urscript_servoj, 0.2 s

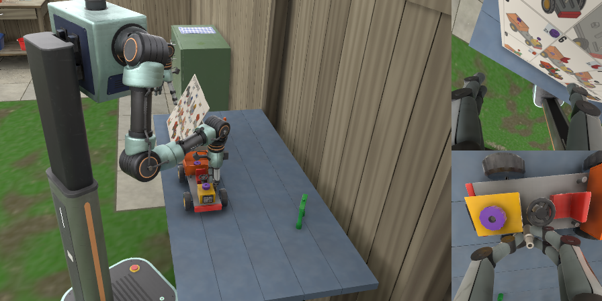R joints -19 8 116 11 -96 -54, 322 -257 899, 3 5 -100, 52 85 5, 10, tips 0 -14 144, 12 13 146, -12 14 147. L joints 20 16 88 15 -108 89, 515 335 990, 0 0 -100, 0 -100 0, 126, tips 0 75 145, 12 -74 147, -12 -74 147. Torso joints 883. Base. Camera -511 -1202 1778, 59 63 -51, 75 -67 4
servoj([-0.3252, 0.1471, 2.0317, 0.1855, -1.6682, -0.9482]) # right
rq_move(234) # right
set_thumb([0.000, -0.014, 0.144]) # right
set_index([0.012, 0.013, 0.146]) # right
set_middle([-0.012, 0.014, 0.147]) # right
servoj([0.3517, 0.2729, 1.5401, 0.2689, -1.8927, 1.5607]) # left
rq_move(0) # left
set_thumb([0.000, 0.075, 0.145]) # left
set_index([0.012, -0.074, 0.147]) # left
set_middle([-0.012, -0.074, 0.147]) # left
set_torso([0.883])
set_base([0.000, 0.000, 0.0000])

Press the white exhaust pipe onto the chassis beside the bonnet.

servoj([-0.3113, 0.1300, 2.0874, 0.1506, -1.7504, -0.9490]) # right
rq_move(229) # right
set_thumb([0.000, -0.015, 0.144]) # right
set_index([0.012, 0.016, 0.146]) # right
set_middle([-0.012, 0.015, 0.146]) # right
servoj([0.3518, 0.2730, 1.5392, 0.2693, -1.8918, 1.5605]) # left
set_base([0.000, 0.000, -0.0003])
